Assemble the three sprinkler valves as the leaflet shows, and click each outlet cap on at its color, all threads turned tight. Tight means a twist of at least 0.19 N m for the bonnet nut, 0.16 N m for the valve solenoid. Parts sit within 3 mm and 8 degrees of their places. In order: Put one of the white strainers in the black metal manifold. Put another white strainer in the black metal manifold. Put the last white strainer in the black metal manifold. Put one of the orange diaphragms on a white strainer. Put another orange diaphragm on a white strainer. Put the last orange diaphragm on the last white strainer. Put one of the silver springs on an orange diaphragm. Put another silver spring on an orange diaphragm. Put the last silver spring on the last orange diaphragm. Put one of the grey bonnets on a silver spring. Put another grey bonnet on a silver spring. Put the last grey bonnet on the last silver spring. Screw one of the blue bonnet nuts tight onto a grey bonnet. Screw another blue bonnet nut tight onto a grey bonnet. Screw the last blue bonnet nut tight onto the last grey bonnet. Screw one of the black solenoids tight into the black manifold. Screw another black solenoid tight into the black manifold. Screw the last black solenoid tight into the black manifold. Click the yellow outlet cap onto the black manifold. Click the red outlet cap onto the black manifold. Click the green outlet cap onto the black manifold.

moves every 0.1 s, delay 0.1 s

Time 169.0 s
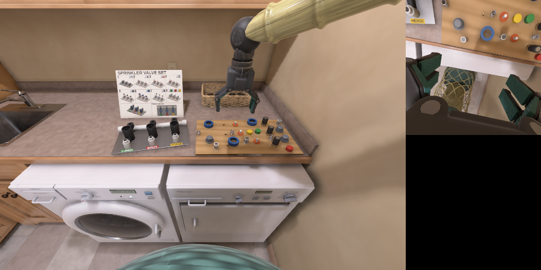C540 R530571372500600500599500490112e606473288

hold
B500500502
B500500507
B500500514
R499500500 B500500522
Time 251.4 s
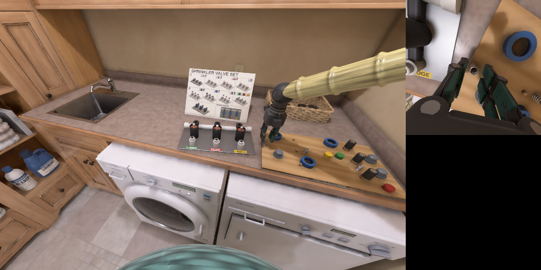C540 R581621391500600500599500489031e632501301

R500505500
R500510499
R500514499
R500514500e500507506
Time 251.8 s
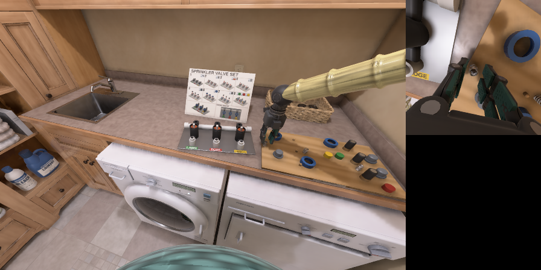C540 R582624391500600500599500489031e632502302

R500511500e501506504
R500507500e500504503
R499503499e499501502
Re500500501
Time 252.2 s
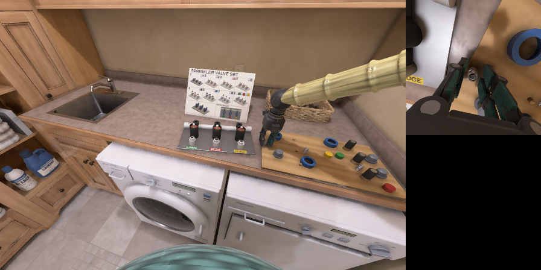C540 R582628391500600500599500489031e632504304

hold
R500500500500500500469
hold
hold
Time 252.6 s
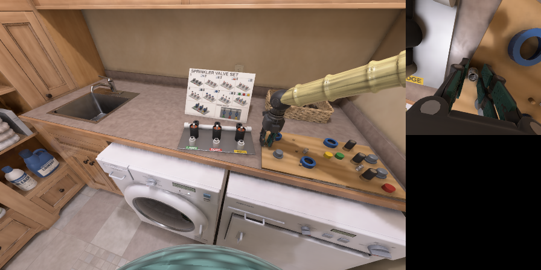C540 R582629391500600500599500489014e632504304

hold
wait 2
R499492500
R499485500
R499481499
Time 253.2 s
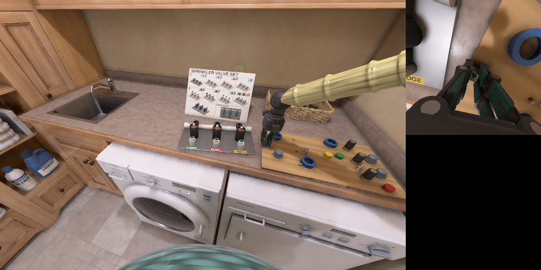C540 R582628391500600500599500489014e632504304

R497481500e500494493
R489481502e495494497
R479480504e488491502
R466476506e480487507
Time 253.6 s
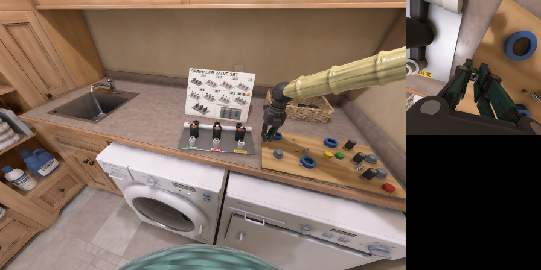C540 R580619391500600500599500489014e631500301

R457472507e476486509
R453473508e472487511
R452476509500499500500e470489513
R451482512e468493517
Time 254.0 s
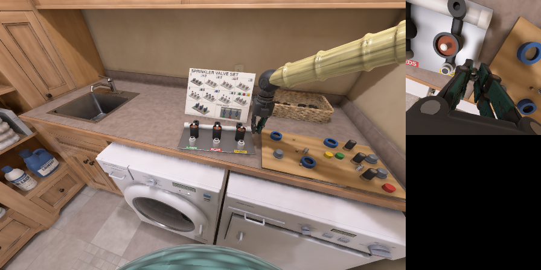C540 R561607394500600500599500489014e617493306

R449488514e466496521
R448494515e464499523
R449497516e464501522
R455499514e467503520
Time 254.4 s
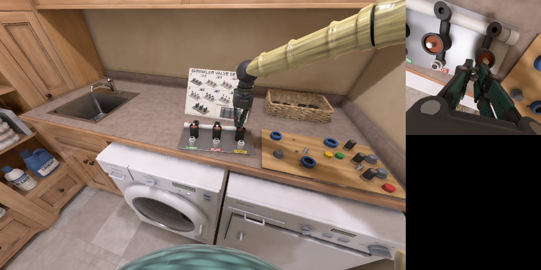C540 R539602401501600500599499489014e601493316

R462500512e471503516
R470501509500501501500e477503513
R477502508e482504511
R484503506e489503508
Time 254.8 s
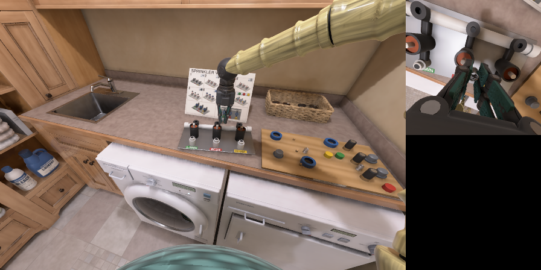C540 R523602406500600499599500489014e591494322

R491504502e494503505
R496503501e498501502
R499501500e500501500
Re500500499
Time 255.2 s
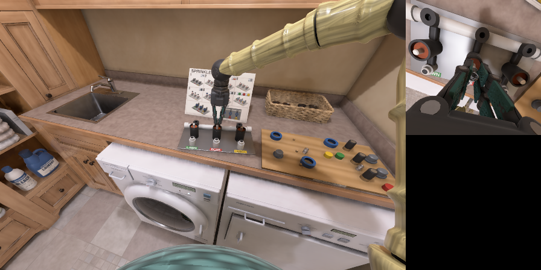C540 R520604407500600500599500488014e589495324

hold
hold
R500504499
R500509499
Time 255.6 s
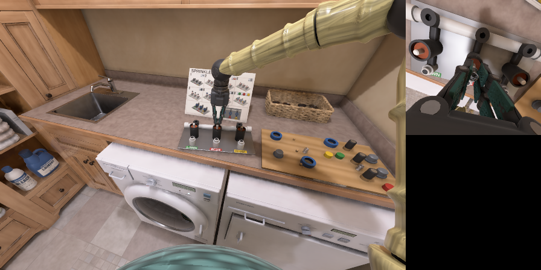C540 R520604407500600500599500488014e589495324

R500512499
R500512500
R500512500e500505505
R500512500e501505504
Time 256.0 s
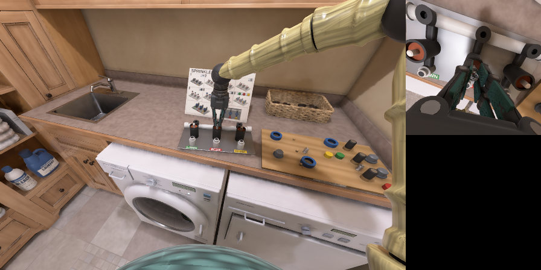C540 R520608407500600500599500489014e588496325

R500510500e500504503
R500507500e499503502
Re500501501
R499500499
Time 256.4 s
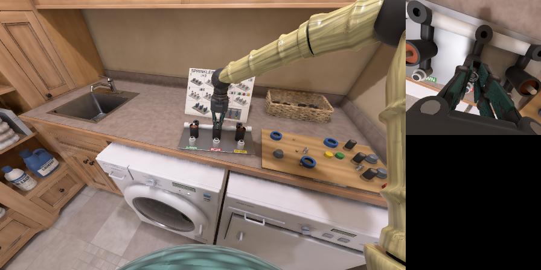C540 R520613407500600500599500488014e588498326

hold
hold
R500500500500500500512
hold
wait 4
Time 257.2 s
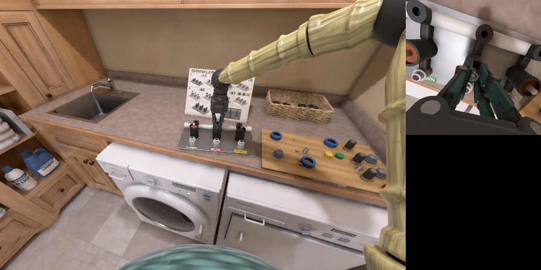C540 R520613407500600500599500489014e588498326

hold
hold
R499498500
R499492500
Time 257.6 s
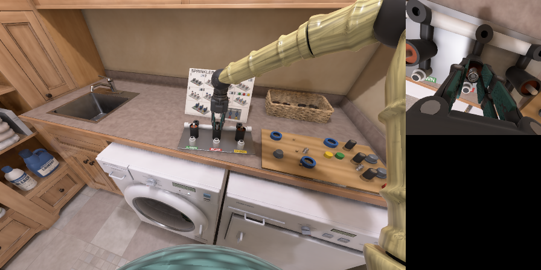C540 R520613407500600500599500488026e588498326

R500486500
R504480499500502500500
R509478497500504500505e508490489
R522481494500509500500e516488484
